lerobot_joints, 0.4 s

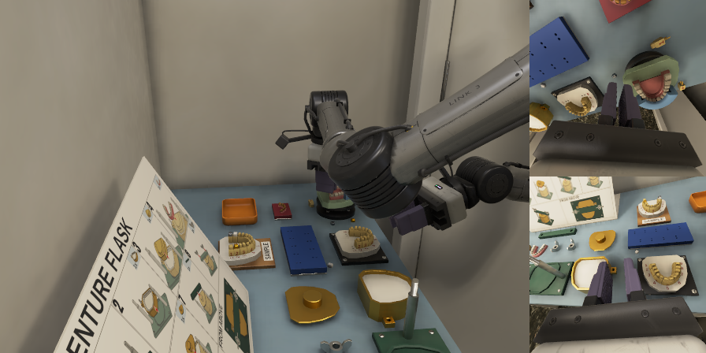R joints 4 -3 -58 99 7 -34 -3, 330 230 108, 44 82 -35, 87 -49 -4, 21. L joints 43 27 -53 85 50 -95 61, 543 181 92, -2 -1 -100, 32 -95 0, 8. Torso joints 387. Base. Camera -42 887 501, 69 -61 -39, -67 -74 -1
{"right_j1.pos": 4.2, "right_j2.pos": -2.9, "right_j3.pos": -58.2, "right_j4.pos": 98.7, "right_j5.pos": 7.3, "right_j6.pos": -34.3, "right_j7.pos": -2.9, "right_grip.pos": 22, "left_j1.pos": 43.2, "left_j2.pos": 27.5, "left_j3.pos": -53.1, "left_j4.pos": 85.3, "left_j5.pos": 50.0, "left_j6.pos": -95.5, "left_j7.pos": 61.1, "left_grip.pos": 9, "t1.pos": 386.5, "forward.pos": 0.0, "left.pos": 0.0, "turn_left.pos": 0.0}

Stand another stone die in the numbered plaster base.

{"right_j1.pos": 4.2, "right_j2.pos": -2.9, "right_j3.pos": -58.2, "right_j4.pos": 98.7, "right_j5.pos": 7.4, "right_j6.pos": -34.3, "right_j7.pos": -2.9, "right_grip.pos": 22, "left_j1.pos": 54.1, "left_j2.pos": 16.1, "left_j3.pos": -61.3, "left_j4.pos": 59.8, "left_j5.pos": 52.4, "left_j6.pos": -85.8, "left_j7.pos": 15.9, "left_grip.pos": 10, "t1.pos": 386.5, "forward.pos": 0.0, "left.pos": 0.0, "turn_left.pos": 0.0}
